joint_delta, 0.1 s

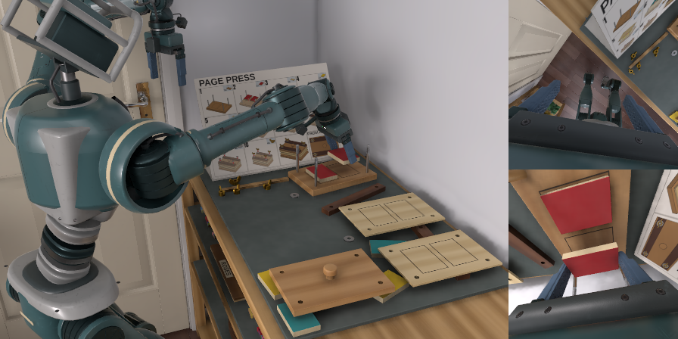R joints 103 18 -121 50 -81 64 54, 691 -221 82, 35 -14 -93, 36 93 0, 81. L joints 138 37 -105 99 -51 98 -120, 389 150 310, 0 0 -100, 0 -100 0, 110. Torso joints 367. Base. Camera -485 -1026 708, 64 63 -43, 69 -72 -4

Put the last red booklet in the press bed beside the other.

R501499495500504497500496 L500500500501500500500500 B500500500
